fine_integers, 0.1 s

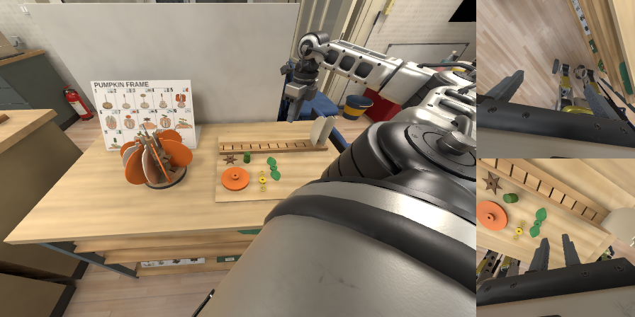R 286 -563 214, 0 1 -100, -9 -100 -1, 24. L 280 249 302, 0 0 -100, 0 -100 0, 110. Base. Head -48 45. Camera 94 -60 509, 47 -52 -71, -74 -67 0
28644,-56319,21409,-31299,1347,-28,2421,27976,24945,30222,31412,-1,5,11000,0,0,0,-8356,7867

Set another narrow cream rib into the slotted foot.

26777,-62440,21109,-30591,7324,-53,2420,27975,24953,30204,31417,1,-3,11000,-3,3,2,-8349,7865
